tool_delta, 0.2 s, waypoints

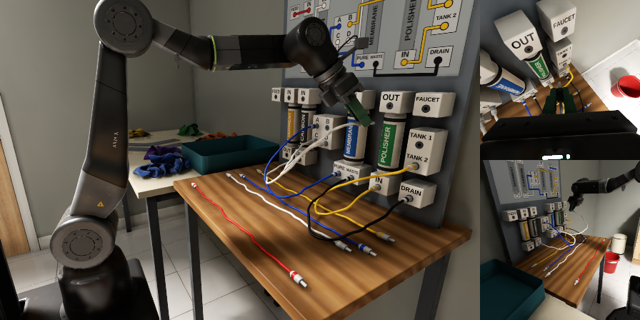R 287 95 635, 64 77 2, 3 0 -100, 12. Base. Camera 1171, 0 29 96, 100 1 0

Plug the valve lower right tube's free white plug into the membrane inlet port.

R498467481512500486488 B500500500
